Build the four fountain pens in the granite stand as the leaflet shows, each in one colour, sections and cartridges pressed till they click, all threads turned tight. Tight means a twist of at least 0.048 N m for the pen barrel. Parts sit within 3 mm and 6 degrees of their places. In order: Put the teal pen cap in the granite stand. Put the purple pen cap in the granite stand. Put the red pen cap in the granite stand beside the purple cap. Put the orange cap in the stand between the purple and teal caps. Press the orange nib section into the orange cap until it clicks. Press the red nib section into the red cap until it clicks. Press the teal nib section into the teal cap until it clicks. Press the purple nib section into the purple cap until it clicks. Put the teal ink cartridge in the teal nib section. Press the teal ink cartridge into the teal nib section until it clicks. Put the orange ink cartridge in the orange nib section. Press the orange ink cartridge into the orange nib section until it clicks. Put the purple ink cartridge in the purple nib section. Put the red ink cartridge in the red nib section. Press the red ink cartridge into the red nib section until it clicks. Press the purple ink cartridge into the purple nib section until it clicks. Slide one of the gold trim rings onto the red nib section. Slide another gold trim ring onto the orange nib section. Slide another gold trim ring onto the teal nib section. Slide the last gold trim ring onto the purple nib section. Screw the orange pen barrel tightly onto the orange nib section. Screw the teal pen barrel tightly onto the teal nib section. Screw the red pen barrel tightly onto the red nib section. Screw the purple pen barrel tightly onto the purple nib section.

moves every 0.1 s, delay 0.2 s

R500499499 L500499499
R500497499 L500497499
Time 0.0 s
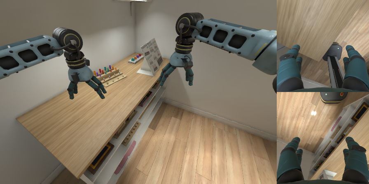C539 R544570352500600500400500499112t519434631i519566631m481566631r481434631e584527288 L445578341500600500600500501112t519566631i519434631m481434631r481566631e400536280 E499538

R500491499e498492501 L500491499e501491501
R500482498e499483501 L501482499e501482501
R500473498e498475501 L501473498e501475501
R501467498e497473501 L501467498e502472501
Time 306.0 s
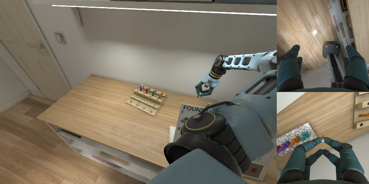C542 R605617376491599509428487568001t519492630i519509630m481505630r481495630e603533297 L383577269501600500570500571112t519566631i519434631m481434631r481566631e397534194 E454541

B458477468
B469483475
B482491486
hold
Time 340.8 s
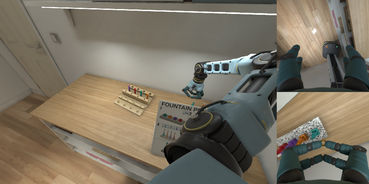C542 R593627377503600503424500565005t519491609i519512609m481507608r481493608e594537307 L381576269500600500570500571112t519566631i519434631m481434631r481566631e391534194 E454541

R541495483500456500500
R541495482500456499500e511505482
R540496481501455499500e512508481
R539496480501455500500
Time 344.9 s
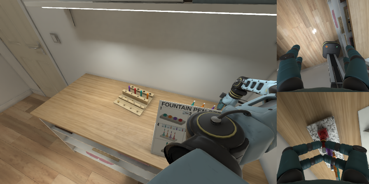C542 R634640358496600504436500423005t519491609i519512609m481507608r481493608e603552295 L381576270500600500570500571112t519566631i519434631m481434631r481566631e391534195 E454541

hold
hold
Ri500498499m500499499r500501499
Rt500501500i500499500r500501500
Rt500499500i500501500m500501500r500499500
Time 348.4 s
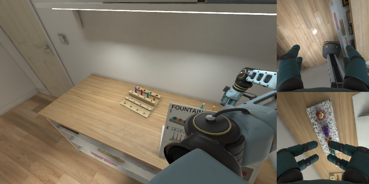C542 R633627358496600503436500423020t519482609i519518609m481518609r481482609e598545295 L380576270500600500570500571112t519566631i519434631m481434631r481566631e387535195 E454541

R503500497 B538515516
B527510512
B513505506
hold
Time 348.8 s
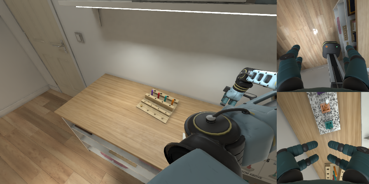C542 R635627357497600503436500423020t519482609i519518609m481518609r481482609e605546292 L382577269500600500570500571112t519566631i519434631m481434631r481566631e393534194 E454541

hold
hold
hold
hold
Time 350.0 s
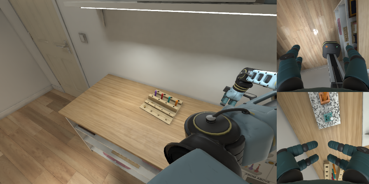C542 R634627358496600503436500423020t519482609i519518609m481518609r481482609e603546293 L381576270500600500570500571112t519566631i519434631m481434631r481566631e391534195 E454541

R461493506502482502500
R446500509502475504500
R435507511502470504500
R431510512501468505500e499504506
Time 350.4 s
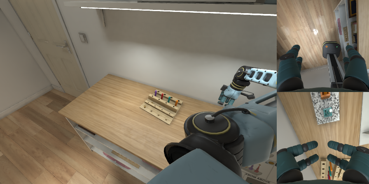C542 R623625361494600504450500413020t519482609i519518609m481518609r481482609e603543291 L381576270500600500570500571112t519566631i519434631m481434631r481566631e391534195 E454541

R431510512501467505500e498506510
R431510512501467506500e497510515
R432510511501468506500e495510519
R432510511500468506500e493512523
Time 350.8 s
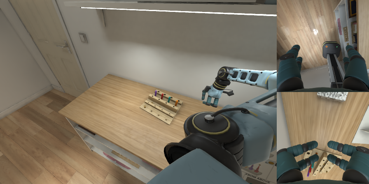C542 R602629365489599502482500402019t519482609i519517609m481518609r481482609e602544294 L381577270500600500570500571112t519566631i519434631m481434631r481566631e391535195 E454541

R433510511500468505500e490514529
R434510511499468505500
R435510512499468505500
R435509512499468505500
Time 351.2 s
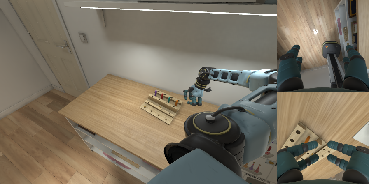C542 R578633369483598496521499402019t519482609i519517609m481518609r481482609e599548303 L381576270500600500570500571112t519566631i519434631m481434631r481566631e391534195 E454541

R436510512498468505500
R437510512498469504500
R441514511498471504500
R449518509498475503500
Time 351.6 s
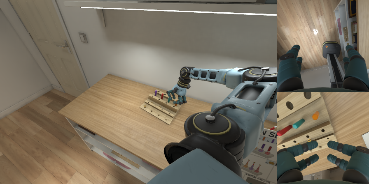C542 R556636373481597486557499418019t519482609i519517609m481518609r481482609e591555317 L381576269500600500570500571112t519566631i519434631m481434631r481566631e391534195 E454541

R465523506499482502500
R482525503
R494518500
hold
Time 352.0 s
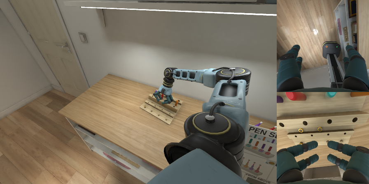C542 R540643377483596478578499437019t519482609i519517609m481518609r481482609e582561326 L381576269500600500570500571112t519566631i519434631m481434631r481566631e392534194 E454541

R500502498500500500500
hold
hold
R500505499
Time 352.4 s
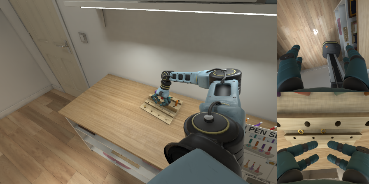C542 R539647377483596478578500438019t519482609i519517609m481518609r481482609e580562327 L381576269500600500570500571112t519566631i519434631m481434631r481566631e391534194 E454541

R501511499
R501515499
R500516499
R500517498
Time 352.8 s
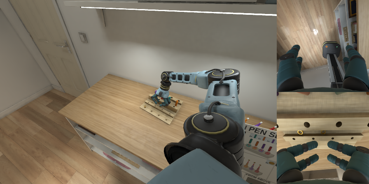C542 R539649377483596478578500438019t519482609i519517609m481518609r481482609e579563328 L381576269500600500570500571112t519566631i519434631m481434631r481566631e391534194 E454541

R500517498
R500517498
R500516499
R500511499
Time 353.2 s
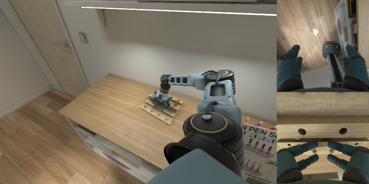C542 R539655377483596478578500438019t519482609i519517609m481518609r481482609e577565329 L381576269500600500570500571112t519566631i519434631m481434631r481566631e391534194 E454541

hold
hold
R501499498t500505500i500495500m500495500r500505500
hold
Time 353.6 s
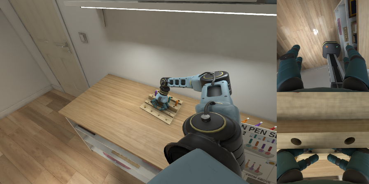C542 R539659377483596478578500438019t519482609i519517609m481518609r481482609e576566329 L381576269500600500570500571112t519566631i519434631m481434631r481566631e391534194 E454541

Rt500505500i500495500m500495500r500505500
Rt500505500i500495500m500495500r500505500
Rt500505500i500495500m500495500r500505500
Rt500505500i500495500m500495500r500505500
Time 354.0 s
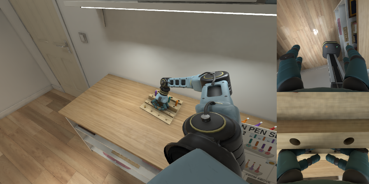C542 R539659377483596478578500438009t519488609i519512609m481513609r481487609e576566329 L381576269500600500570500571112t519566631i519434631m481434631r481566631e391534194 E454541

Rt500499500i500501500m500495500r500505500
Rt500499499m500495500r500505500
Rt500502499i500498499m500500499r500500499
Rt500504498i500495498m500498498r500502498
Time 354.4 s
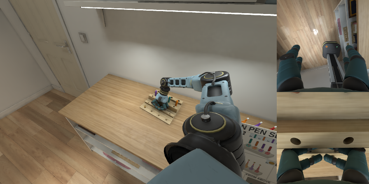C542 R539659377483596478578500438005t519489610i519511610m481508609r481492609e576566329 L381576269500600500570500571112t519566631i519434631m481434631r481566631e391534194 E454541

hold
hold
R499487499
R500473498
R502460498500499501500
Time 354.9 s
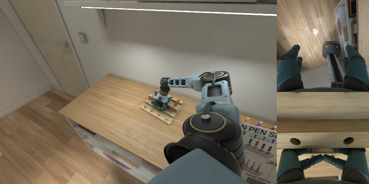C542 R539659377483596478578500438005t519490609i519511610m481507608r481493608e577566329 L381576269500600500570500571112t519566631i519434631m481434631r481566631e391534194 E454541

R506454496500498501500
R521457490500492500500
R537463484499487500500
R554473478499480500500
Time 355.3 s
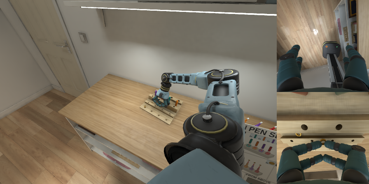C542 R540646376483596478579500439005t519490609i519511610m481507608r481493608e583560325 L381576269500600500570500571112t519566631i519434631m481434631r481566631e391534194 E454541

R564480474498477501500e527486473
R570486472498475501500
R572488471498474501500
R573489471498473500500
